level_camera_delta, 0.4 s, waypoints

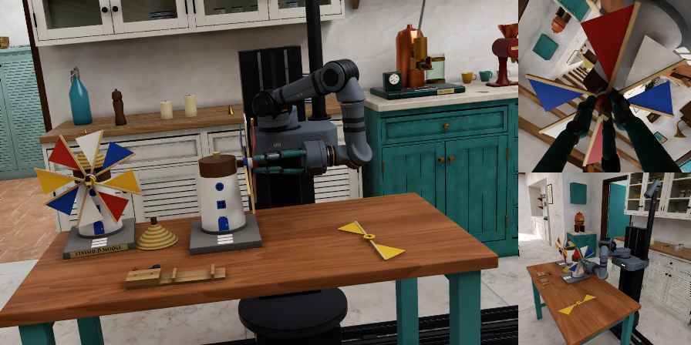R -38 376 1632, -100 -2 -9, -1 99 -14, 30. Base. Camera 583, -2 24 97, 100 9 0

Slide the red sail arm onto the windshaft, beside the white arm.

R498500499500500500494
